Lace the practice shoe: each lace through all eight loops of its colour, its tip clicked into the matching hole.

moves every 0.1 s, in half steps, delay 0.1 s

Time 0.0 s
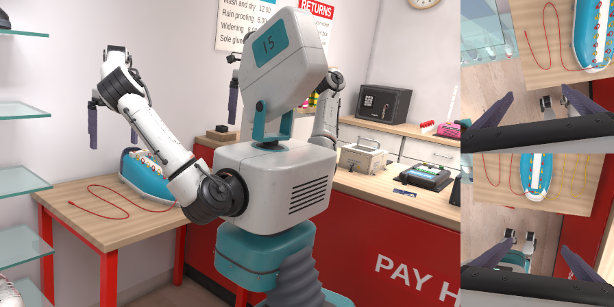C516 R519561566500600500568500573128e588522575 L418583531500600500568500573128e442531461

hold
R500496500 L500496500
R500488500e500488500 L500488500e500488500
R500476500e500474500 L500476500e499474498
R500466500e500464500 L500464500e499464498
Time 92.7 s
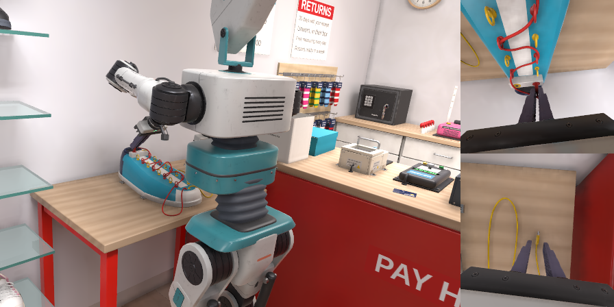C516 R478646688488599512573500568030e546545649 L406614643444571542440500420007e417531553

L499496498
hold
hold
L499496498498500501513
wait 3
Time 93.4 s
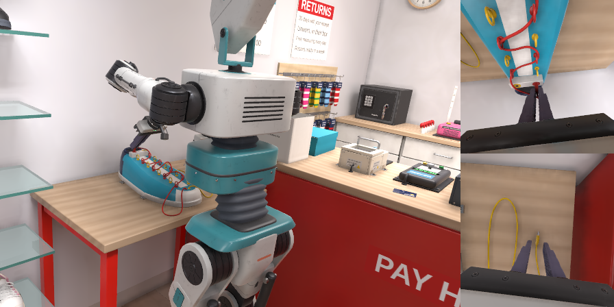C516 R478645688488599512573500568030e546545649 L406614643445572542439500420007e417531552

hold
hold
R500504500 L508490497
R499512498 L516470488e501470494
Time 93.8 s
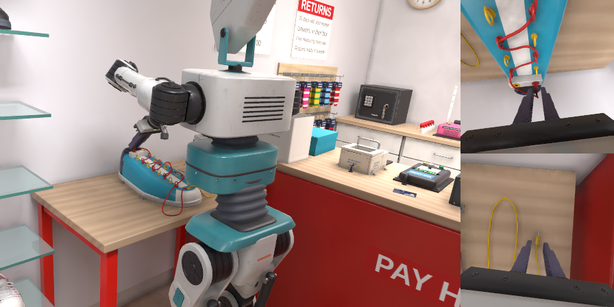C516 R478645688488599512573500568030e546545649 L406613642444572542440500420020e417531552

R499516498 L522458483
R497518500 L526454481
R498514501 L519466486
L507484492
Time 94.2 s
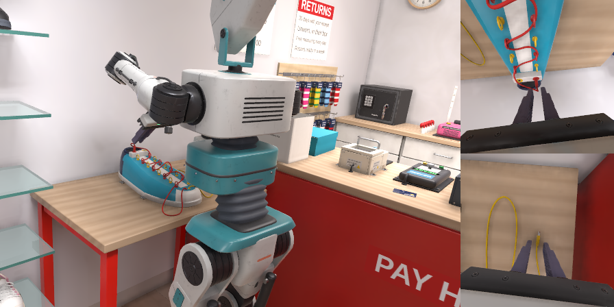C516 R478649688488599512573500568030e545547649 L410605639444572542439500420020e417524551

hold
R500500500
hold
R500502500
R500508500
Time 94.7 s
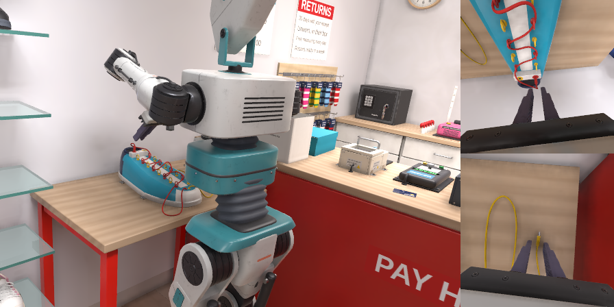C516 R478649688488599512573500568030e544547649 L411603638444572542440499420020e417522550

R500512500
R500512500
R500510500
R500500500
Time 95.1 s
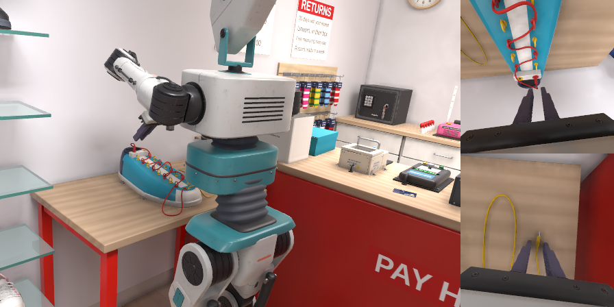C516 R478651688488599512573500568030e544549649 L411603638444572542440499420020e417522550

hold
hold
hold
hold
hold
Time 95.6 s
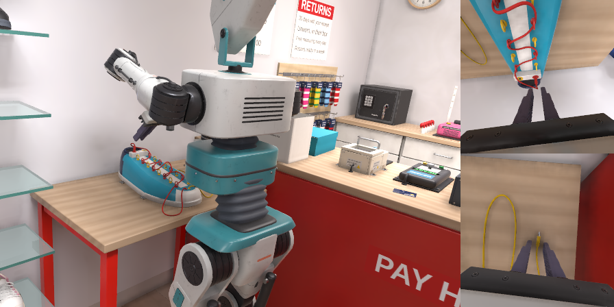C516 R478651688488599512573500568030e544549649 L411603638444572542440499420020e417522550

R499500498500500500470
hold
hold
hold
hold
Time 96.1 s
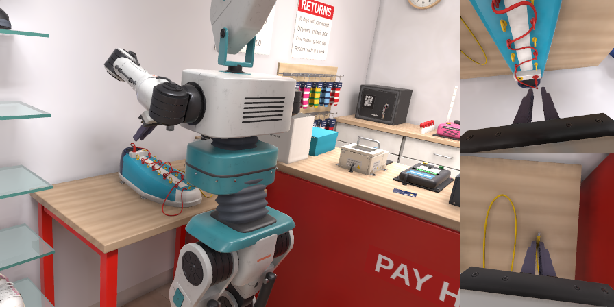C516 R478651688488599512573500568008e544549649 L411603638444572542440499420020e417522550

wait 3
L507500492501494494500
R500498500500498500500 L515500484503486488500
R501482494501490502500 L522500476504480482500
R500464487502482503500 L524500472504476479500
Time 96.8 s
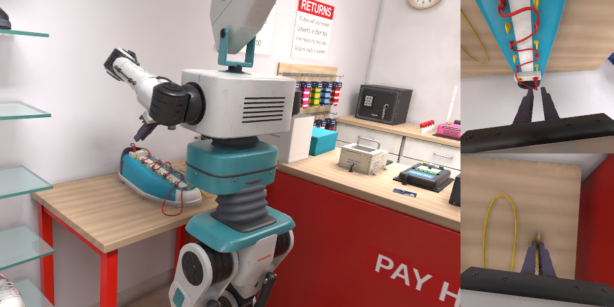C516 R478651688488599512573500568007e544548649 L413603636446574540444503417020e416522550

R500446480504474502500 L527500470504476479500
R499436476504468502500 L527500470504476479500
R500432473502466503500 L527500470505474476500
R500434470502464503500e539464498 L527502470505474476500
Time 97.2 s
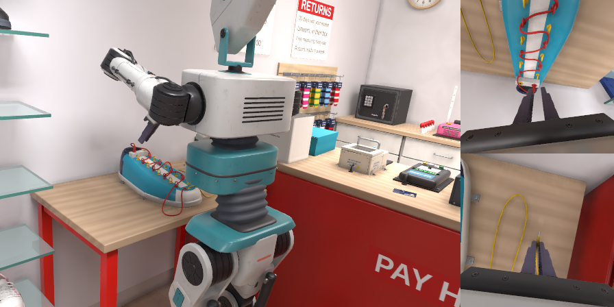C516 R478640684484598513559499581007e552542650 L419603630451581533461514409020e414522548

R500438463502464503500 L527502470505476476500
R503446453501466502500 L527500470503476478500e488496487
R505456444502466503500 L526500471504474479500e488494487
R506468438502464503500 L528502471506474478500
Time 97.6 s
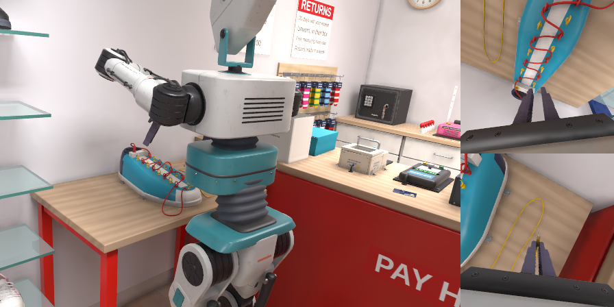C516 R478626676478597510535498594007e561535649 L425603623461588528483523404020e411522545

R507478432504464502500 L528504471505476476500
R507486430504464502500 L528506474503476478500
R511496427502466503500 L531508474503476478500
R511502427502466503500 L532510473506476478500
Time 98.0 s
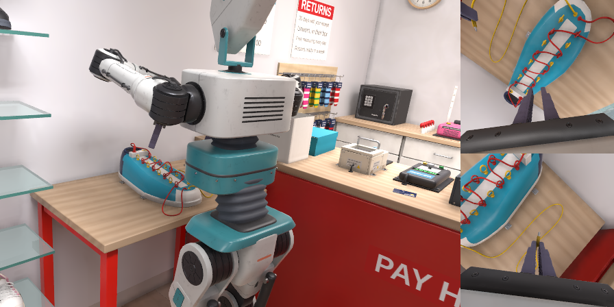C516 R480621661474596507507495600007e569533648 L431604617471592525506528404020e407523541

R508504427502464503500 L538514471506474478500
R508504427502464503500 L544518469503474478500
R511506427502466503500e512498496 L550524470503476478500e492512493
R511506427502466503500 L556530471505476476500
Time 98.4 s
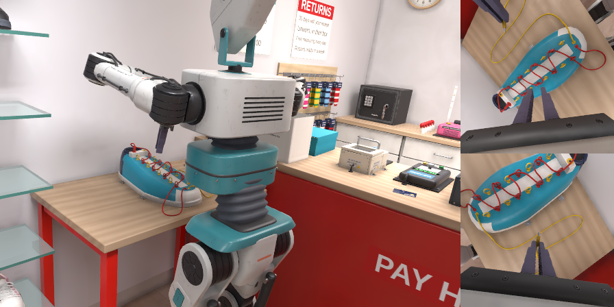C516 R482621645470595502481492598007e574534647 L440607611482595524530529409020e404527538

R511504427502464503500 L557532473505476476500
R511506427502464503500 L558534474506476478500
R509508428502466503500 L558536474506476478500
R504512432504466502500 L558536474505474476500
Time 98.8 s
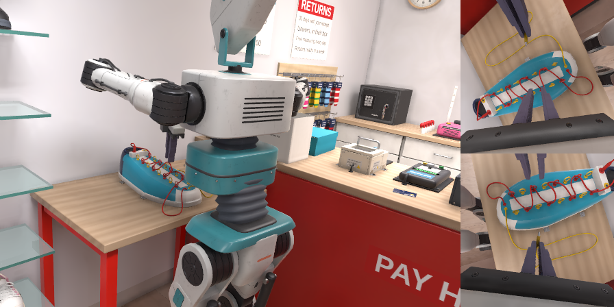C516 R484622628468595496455489589007e576535646 L452614605494596526551526418020e402532537

R491528442504464502500 L556534475503474478500
R478544454502466503500 L553534478504476479500
R474544469501472502500e452508513 L539536486504484485500
R476536481501478502500 L524536495502492489500
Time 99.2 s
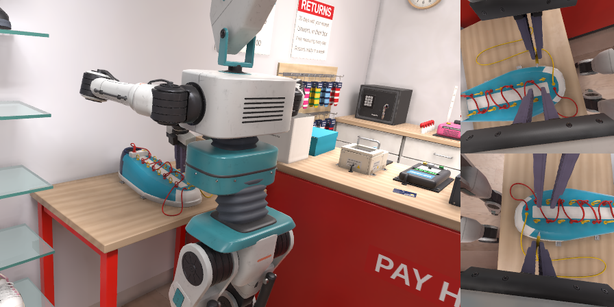C516 R483628615468594490434485573007e569537648 L465622599505595530569519430020e402541537

R479522486501488502500 L512536503501496494500
R482512483 L506538508
R484504485 L503532510e510514510
R488502487 L499526508
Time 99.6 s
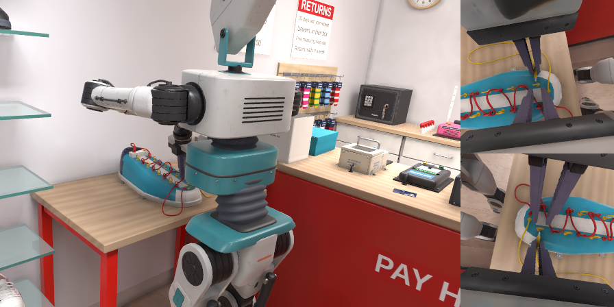C516 R478634611468594487426484566007e561539649 L469630599508595531573516434020e403547538

R494500492 L501514504
R498500497
hold
hold
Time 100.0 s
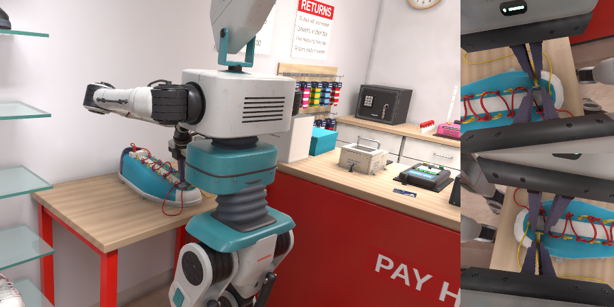C516 R476634609468594487427484566007e558539649 L469633601508595531573516434020e404549539

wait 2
L499500498
R497498500
R494498495
R491498492
R493498490
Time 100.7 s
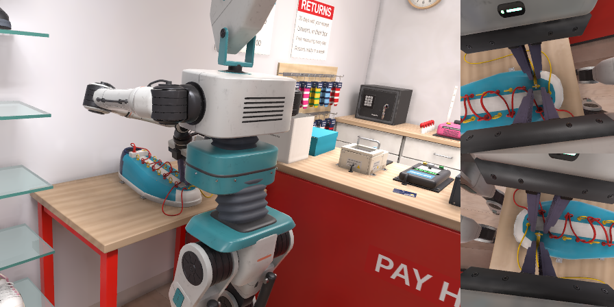C516 R476634609468594487427484566007e557539650 L469633600508595531573516434020e403549539

R494498492
R494498492
R492498493
R494500495
